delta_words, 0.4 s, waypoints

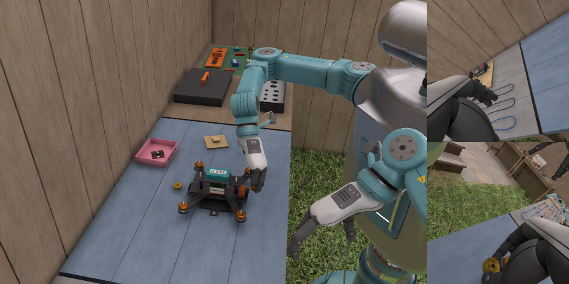R 121 646 758, 0 100 0, 16 0 -99, 9, tips 16 30 124, 15 66 125, 6 43 65. L 207 517 444, 0 100 0, 97 0 25, 96, tips 15 12 123, 21 -106 124, 4 -106 125. Base. Camera 744, 0 55 83, 100 -1 0

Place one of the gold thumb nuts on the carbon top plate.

R left 47 up 38 away 27 ccw 6 close 9t501509498i501491498m500500498 L right 0
